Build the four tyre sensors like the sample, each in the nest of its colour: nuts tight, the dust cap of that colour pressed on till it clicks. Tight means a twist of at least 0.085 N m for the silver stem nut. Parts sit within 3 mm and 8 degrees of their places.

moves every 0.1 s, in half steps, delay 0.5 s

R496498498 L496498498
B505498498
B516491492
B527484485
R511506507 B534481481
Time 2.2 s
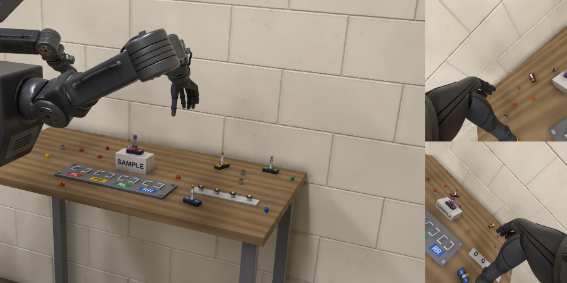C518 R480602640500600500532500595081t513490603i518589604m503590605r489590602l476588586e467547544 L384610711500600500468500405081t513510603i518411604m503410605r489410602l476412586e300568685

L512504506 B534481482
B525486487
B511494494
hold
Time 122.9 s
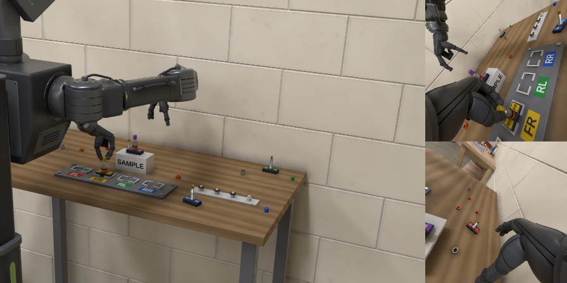C518 R459636728500600500433500574081t513489603i520589604m505589605r492533555l482533550e479583639 L419655677500600500421500439010t513475605i520453605m505452606r492465550l482466545e339588701

L497492497l500500501
L495484497r500500502l500500501
L495480497l500500501
L499478498r500501502l501501503
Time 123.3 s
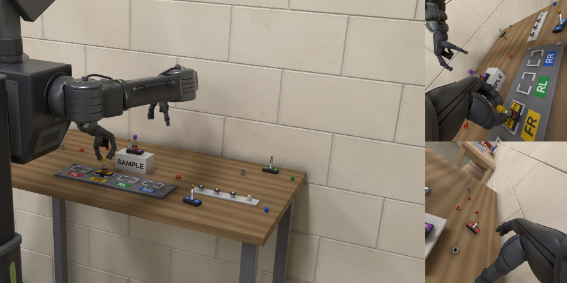C518 R459636728500600500433500574081t513489603i520589604m505589605r492533555l482533550e479583639 L419655677500600500421500439022t512478605i520444605m505444606r492465552l481466546e339588701

L505482506
L513486512
L516492515
L516498515
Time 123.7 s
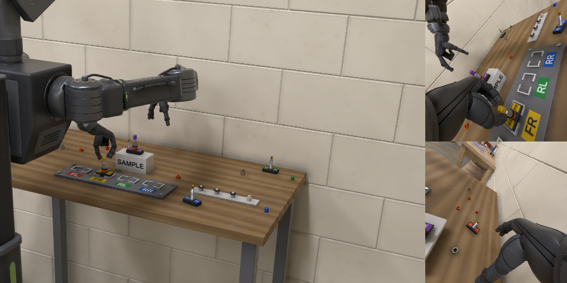C518 R459636728500600500433500574081t513489603i520589604m505589605r492533555l482533550e479583639 L419653677500600500421500439022t512478605i520444605m505444606r492465554l481466547e338587701

L509502511
L502506506
L498506501
L499508498
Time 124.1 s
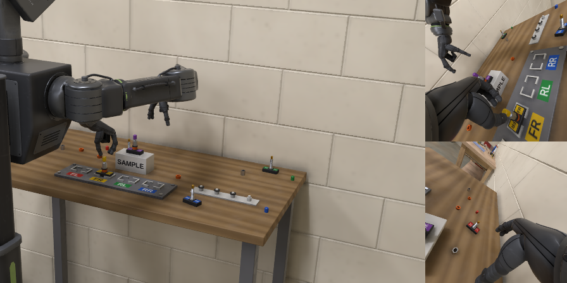C518 R459636728500600500433500574081t513489603i520589604m505589605r492533555l482533550e479583639 L420651678500600500421500439022t512478605i520444605m505444606r492466556l482467550e339586701

L499508498
L499508498
L499510498
L499512498
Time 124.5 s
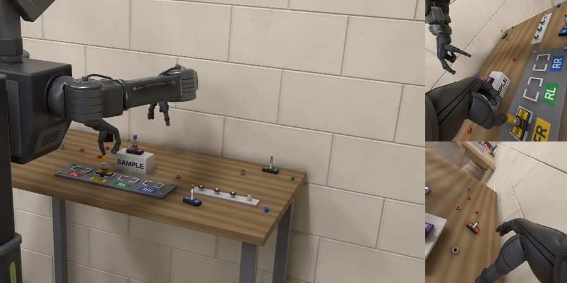C518 R459637728500600500433500574081t513489603i520589604m505589605r492533555l482533550e479583639 L422651680500600500421500439022t512478605i520444605m505444606r492466556l482467550e339586701

hold
hold
Lt501500500
hold
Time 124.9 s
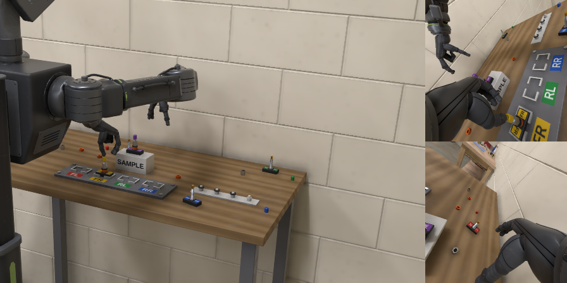C518 R459636728500600500433500574081t513489603i520589604m505589605r492533555l482533550e478583639 L422652680500600500421500439022t512478605i520444605m505444606r492466556l482467550e339586701

hold
L498508501i500499500m500499499e504496499
L498496501t502504500i500496500m500496499e498488501
R497498500t500507501i500493501m500497500 L495484504t502505501i500496500m500496500e494486502
R481498506t500513501i500487501m500491500 L486472520t501506500
R461498513t500516501i500485501m500487500 L473468542t500503500
R429498525t500513500i500487500m500487500 L455472571t499500500
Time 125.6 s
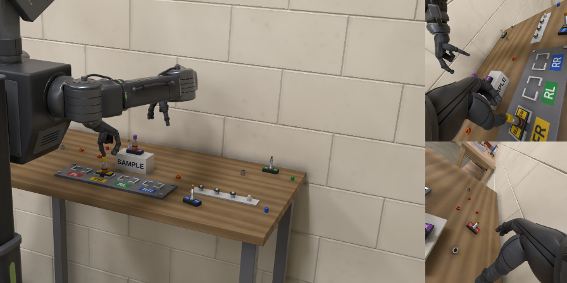C518 R459636728500600500433500574081t513489603i520589604m505589605r492533555l482533550e478584639 L422652680500600500421500439022t512478604i520444605m505444606r492466556l482467550e340586701

R404504536t500513500i500488500m500488500 L441478594
R389522543t500507500i500495500m500488500e437506555 L431486610e403478502
R385542544t500506500i500495500m500495500 L429494617
R404568536m500495500 L429498617
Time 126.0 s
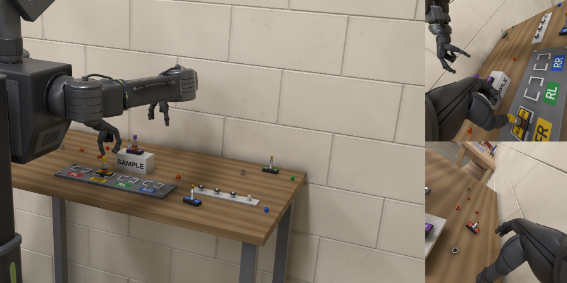C518 R459637729499600500433500574076t513496604i520582605m505586605r492533555l482533550e478583639 L422651681500600500421500439030t514482605i520440605m505440605r492466556l482467550e339584701

R429584525t500506500i500497500m500499500 L429504617
R458580513t500501500i500499500m500498500 L431508616
R480562504t500505500i500497500m500497500 L432514617e445496489
R492536499t500498500i500500501m500499500 L431522616
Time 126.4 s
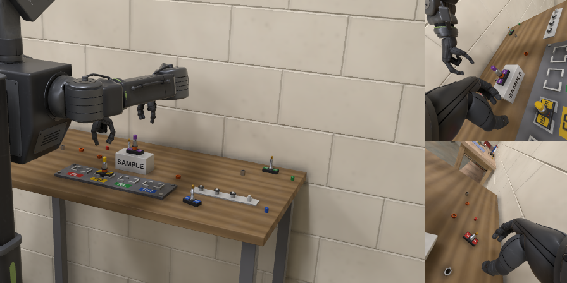C518 R443639735500600499433500574043t513512604i520567605m505568605r492533555l482533550e469584648 L412647697500600500421500439030t513482605i520440605m505440605r492466556l482467550e321580702

R497516497i500501500 L434530613
Ri500501500 L439542603
L447552588
L463552561
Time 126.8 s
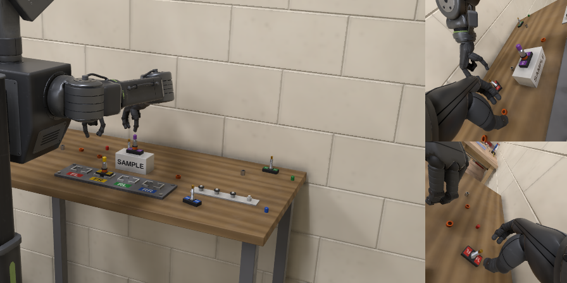C518 R431651739500600499433500574037t513516604i520564605m505566605r492533555l482533550e461592652 L400648717500600499421500439030t513482605i520440605m505440605r492466556l482467550e309580701

L479544534
L491528514
hold
hold
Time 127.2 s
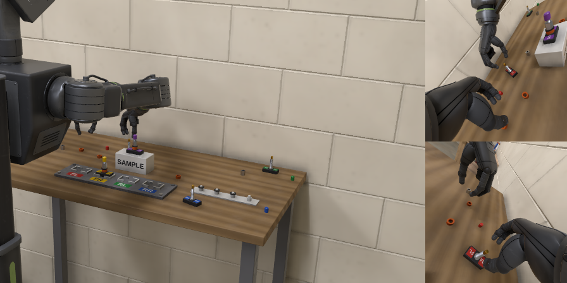C518 R431655740500600500433500574038t513514604i520564605m505565605r492533555l482533550e460593652 L391652734500600499421500439030t513482605i520440605m505440605r492466556l482467550e305581700

L500500497
hold
hold
hold
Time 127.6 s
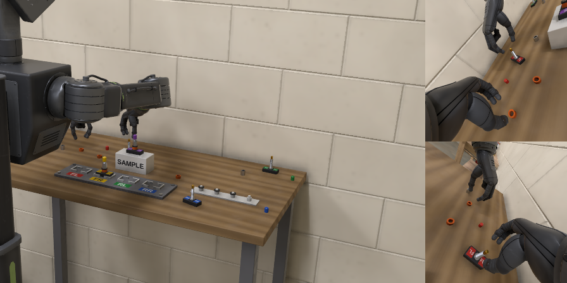C518 R431655740500600500433500574038t513514604i520564605m505565605r492533555l482533550e460594652 L386660742500600499421500439030t513482605i520440605m505440605r492466556l482467550e305585700

hold
L503498495
hold
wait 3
R500514494e491506502
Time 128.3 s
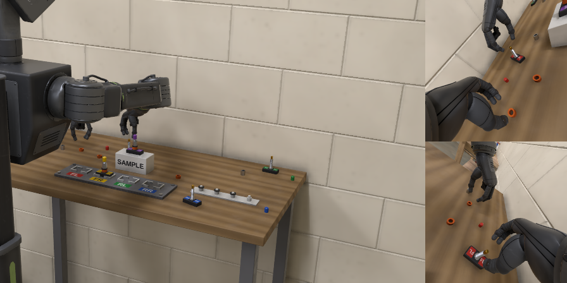C518 R431655740500600500433500574038t513514604i520564605m505565605r492533555l482533550e460594652 L385661742500600500421500439030t513482605i520440605m505440605r492466556l482467550e305585700

R499530493
R498550491
R498558494502500499500
R499556496
R499548496
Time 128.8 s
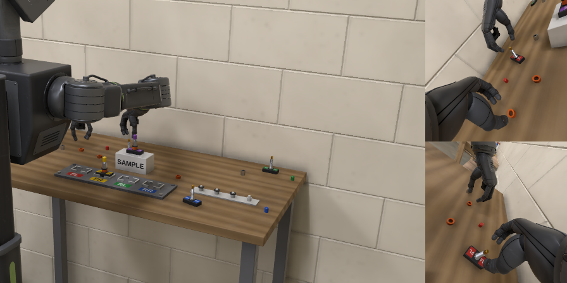C518 R431655740500600500433500574038t513514604i520564605m505565605r492533555l482533550e460594652 L386661742500600500421500439030t513482605i520440605m505440605r492466556l482467550e305585700

R500538494
R500530494
R502518496
R500510497
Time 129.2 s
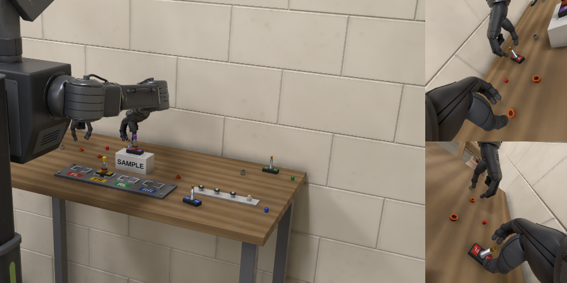C518 R431663739500600500433500574038t513514604i520564605m505565605r492533555l482533550e458599653 L386661742500600500421500439030t513482605i520440605m505440605r492466556l482467550e305585700

hold
Rt500503500i500497500m500498500
Rt500505500i500495500m500495500
Ri500495500
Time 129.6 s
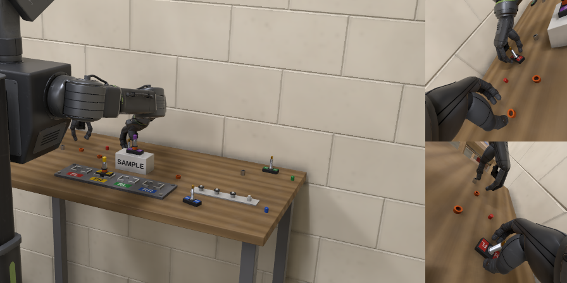C518 R431669739500600500433500574038t513514604i520564605m505565605r492533555l482533550e456603653 L386661742500600500421500439030t513482605i520440605m505440605r492466556l482467550e305585700

Rt500505500i500495500m500495500
Rt500504500i500495500m500495500
Rt500504500i500495500m500495500
Rt500504500i500494500m500495500
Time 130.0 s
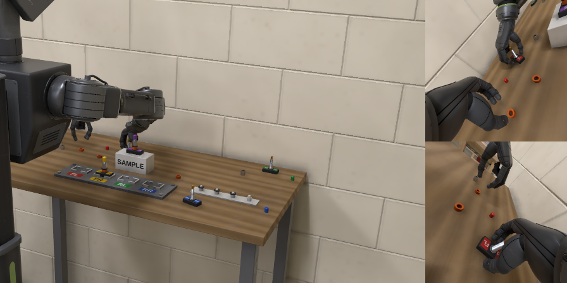C518 R431671739500600500433500574036t513515604i520563605m505564605r492533555l482533550e455603653 L386661742500600500421500439030t513482605i520440605m505440605r492466556l482467550e305585700

Rt500501500i500498500m501500500
Rt500508498i499497499m500498499l500500499
Rt501514496i499495498m500496498r500500498l501500498
R499496496t501516495i499493497m500494497
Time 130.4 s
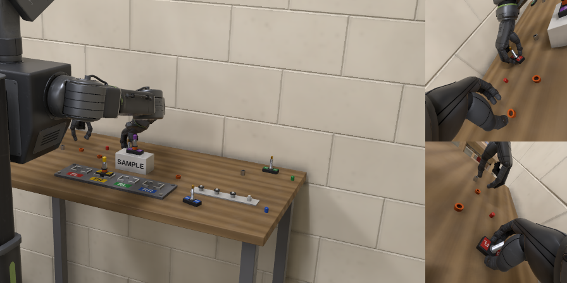C518 R431671739500600500433500574025t513520605i520557606m505557605r492533555l482533550e455603653 L386661742500600500421500439030t513482605i520440605m505440605r492466556l482467550e305585700

R499484496m500493497r500500497l501500498
R500472494t501515496i499491497m500492497l500500498
R498460491500506500500i499491498r500500498
R494452487500516500500r500500498l500500498e532450494
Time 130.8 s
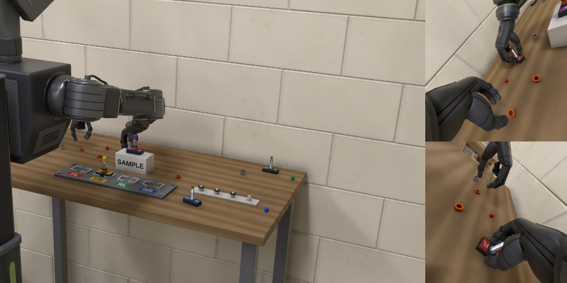C518 R431670739500600500433500574023t513521605i520556606m505556605r492533555l482533550e455603653 L386661742500600500421500439030t513482605i520440605m505440605r492466556l482467550e305585700

R482442470500528500500
R469440450500536500500t502515496m499493498r500500498l501501498
R460448429500542500500
R453458416500546503500e508364488
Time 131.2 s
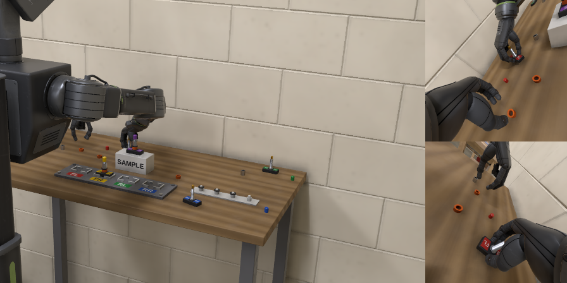C518 R431669739500600500433500574021t513522604i520556605m506556605r492533552l482533547e456602653 L386661742500600500421500439030t513482605i520440605m505440605r492466556l482467550e305585700

R450470406497548503500r500501498l500500498e499390487
R446478404497548503500e515448481
R444482405500548503500e527494479
R445484410501550502500
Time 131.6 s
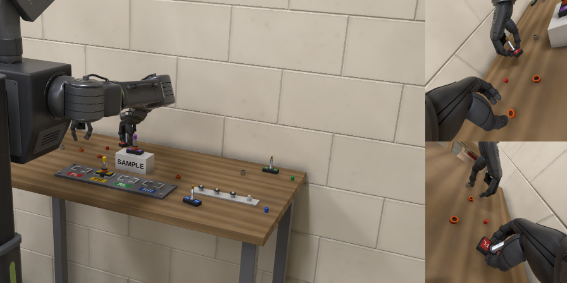C518 R427659735501600501446500584021t513522604i520555605m505556605r492533550l482534545e465584650 L386661742500600500421500439030t513482605i520440605m505440605r492466556l482467550e305585700

R445488413501550502500
R442492412501550502500t502516496r499501500l500501500
R442498412501548502500
R444502411502548499500e467516526
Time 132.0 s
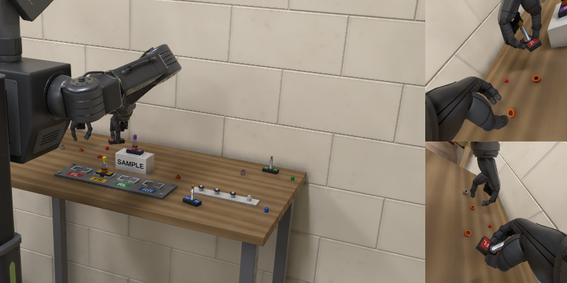C518 R419655720501600499470501595021t513522604i520555605m505556605r492534548l482534543e467571647 L386661742500600500421500439030t513482605i520440605m505440605r492466556l482467550e305585700

R445510413502548499500e449508536
R446518414502548499500r500501499e440512541
R455528427500544500500e432516541
R464534444500536500500e438514535
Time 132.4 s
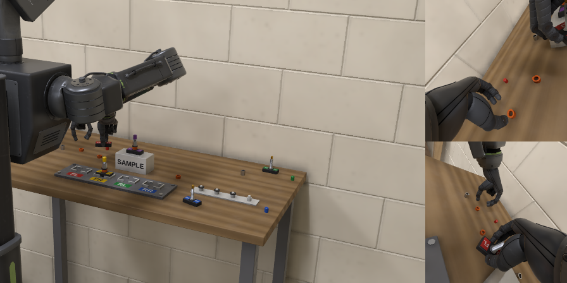C518 R410653705500600500498500600021t513522604i520555605m505556605r492535548l482534543e468574647 L386661742500600500421500439030t513482605i520440605m505440605r492466556l482467550e305585700

R478538466499524498500e443504529
R490536482e452498521
R496526493e471494512
R499512496500502500500e484496506
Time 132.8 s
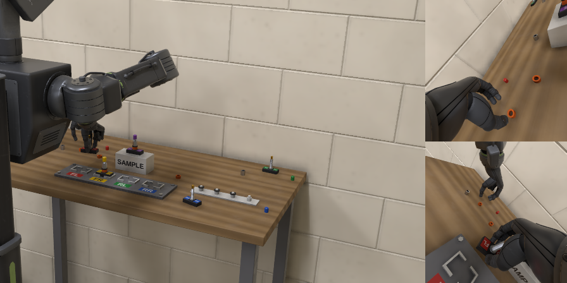C518 R402655692500600500521500598021t513522604i520555605m505556605r491535548l482535543e462575651 L386661742500600500421500439030t513482605i520440605m505440605r492466556l482467550e305585700

R502504496
hold
hold
hold
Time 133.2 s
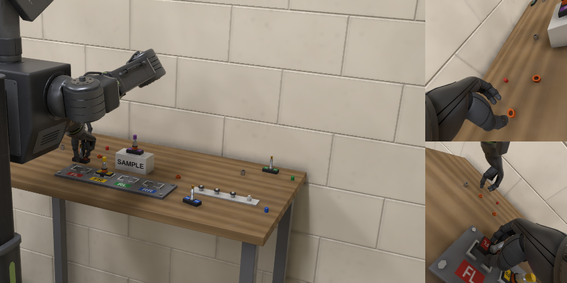C518 R398661685500600500537500593021t513522604i520555605m505556605r491536547l482535543e451576657 L386661742500600500421500439030t513482605i520440605m505440605r492466556l482467550e305585700

R502500499497500503500
R503502500494500508500
R504506502489500515500
R504510502487502519500
R504508502488502516500
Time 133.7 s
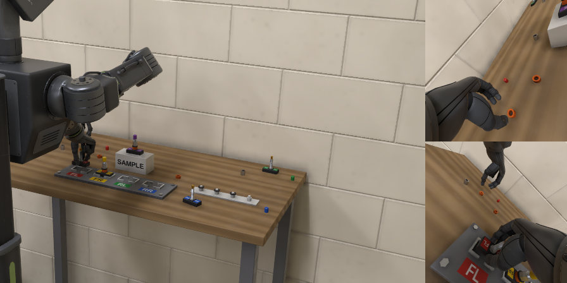C518 R398663685500600500538500593021t513522604i520555605m505556605r491536547l482535543e451575657 L386661742500600500421500439030t513482605i520440605m505440605r492466556l482467550e305585700

R504508499491502514500
R502508499494500508500
R503510497e512520495
R505508496
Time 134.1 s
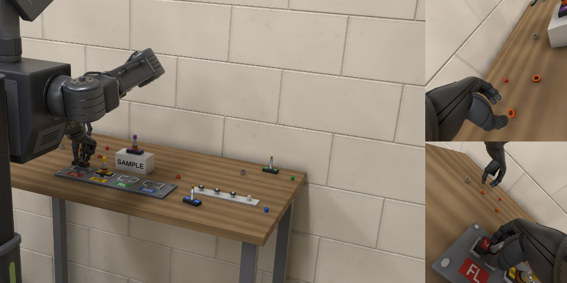C518 R398664686494600495538507592021t513522604i520555605m505556605r491536547l482535543e454576656 L386661742500600500421500439030t513482605i520440605m505440605r492466556l482467550e305585700

R506506495500500500500
R503504497496498493500
R500502500495498485500
R500502503495498485500
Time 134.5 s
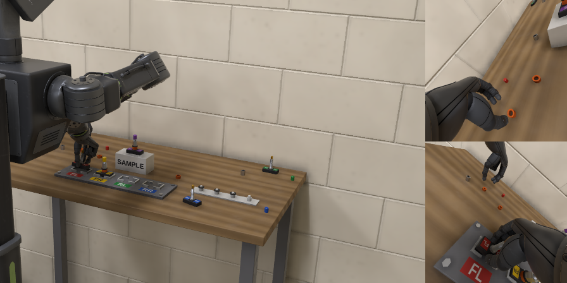C518 R398665686488599490538514592021t513522604i520555605m505556605r491536547l482535543e457578654 L386661742500600500421500439030t513482605i520440605m505440605r492466556l482467550e305585700

R501502504
R501500502505500493500
R500500497513500494500
R498502494519500491500
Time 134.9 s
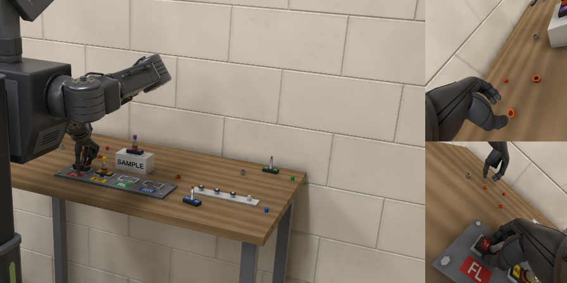C518 R399666685490599489537514592021t514522604i520555605m505556605r491536547l482535543e458579654 L386661742500600500421500439030t513482605i520440605m505440605r492466556l482467550e305585700

R498502494522500492500
R498502494516500494500
R498500494
hold
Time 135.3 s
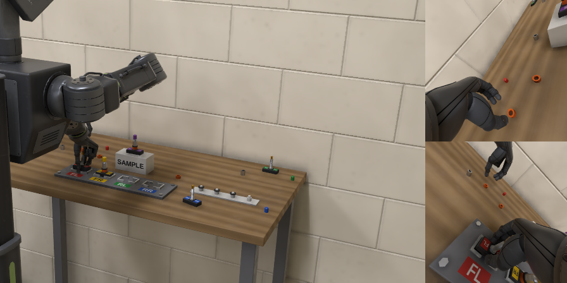C518 R399667686496599489538512592021t514521605i520555605m505555605r491536547l482535543e454579656 L386661742500600500421500439030t513482605i520440605m505440605r492466556l482467550e305585700

hold
hold
Rt501512497i499494498m500495498 L500514494
Rt500504499i500498499m500498499 L501530492
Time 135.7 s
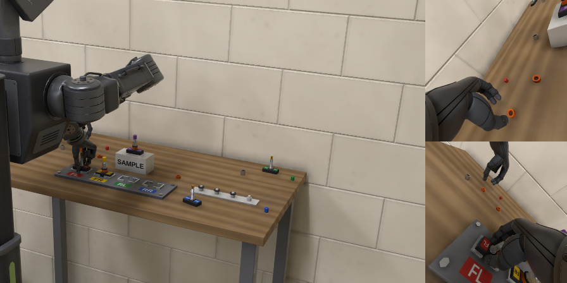C518 R398667686500600500538500592021t513521605i520555605m505555605r491536547l482535543e452581657 L386661742500600500421500439030t513482605i520440605m505440605r492466556l482467550e305585700

Rt500499500i500501500m500501500 L502542493
Rt500499500i500501500m500501500 L500542494
Rt500498500i500502500m500502500 L502538496e515518502
Rt500498500i500502500m500502500 L502532496
Rt500495500i500506500m500505500r500499501l500500501 L502522496
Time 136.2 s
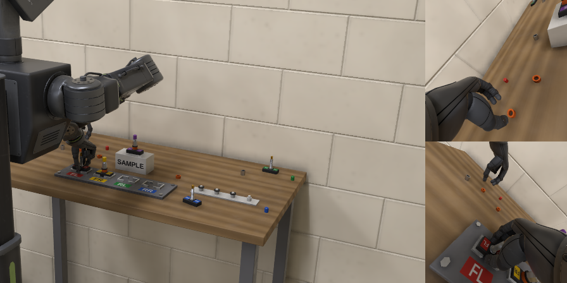C518 R398667686500600500538500592021t513521605i520555605m505555605r491536547l482535543e451581657 L386661742500600500421500439030t513482605i520440605m505440605r492466556l482467550e305585700

R502500496i500506500m500506500r500498503l500499503
Rt500497500r500499505 L500502497
Ri499502500l501498504 Lt500497500i500502500m500503500
Rr500500502l500500503 Lt500495500i500505500m500505500
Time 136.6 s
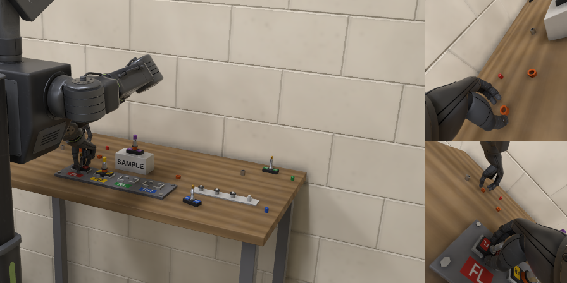C518 R398667686500600500538500593026t513519605i521557605m505557605r491536547l482535543e451581657 L386669742500600500421500439030t513482605i520440605m505440605r492466556l482467550e307590700

Rt499500500r500500502 Lt500495500m500505500
Rl500500501 Lt500495500i500505500m500505500
Rr500500502l501499502 Lt500496500i500505500m500505500
Rr500500502 Lt500496500i500505500m500505500
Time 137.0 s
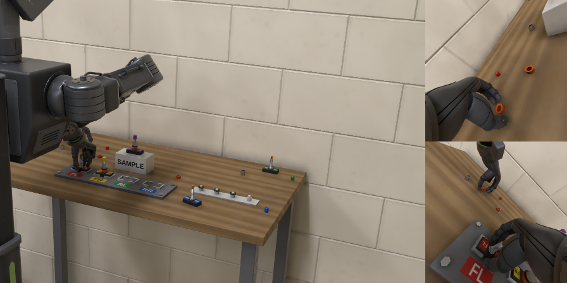C518 R398667685500600500538500593036t513515605i521563605m505563605r491534551l482534546e451581657 L386671741500600500421500439030t513482605i520440605m505440605r492466556l482467550e308590700

Lt500496500i500505500m500505500
Rr500500501 Li500505500
Rr500500501 L500498497t499500500i500505500m500500499
Lt500495499i499501500m500503499
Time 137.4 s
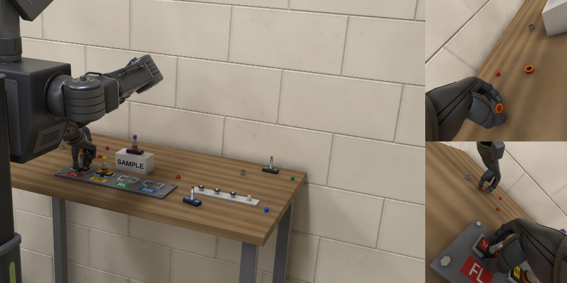C518 R398667685500600500538500593037t513514605i520563605m505564605r491534553l482534548e451581657 L386671741500600500421500439020t513477605i520445605m505445605r492466556l482467550e308590700

Lt500490497i499502499m500505498r500500498l500500499
Lt501491498i499501499m500504499l500500498
L500496497t501491498i499503499m500505499r500500497
L500486497m500505498l501500498
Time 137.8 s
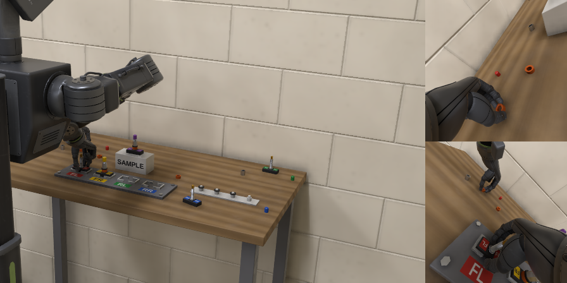C518 R398667685500600500538500593037t512514605i520563605m505564605r492534555l482533550e452581657 L386671741500600500421500439013t513475605i520450606m505449606r492466556l482467550e308590700

R500496497 L502472496t500492498m500506498r500500498l501500498
R500482497 L502452496r500500498
R500466497e505472496 L503434492
R500450497e508460493 L504408480r500500498l500499499
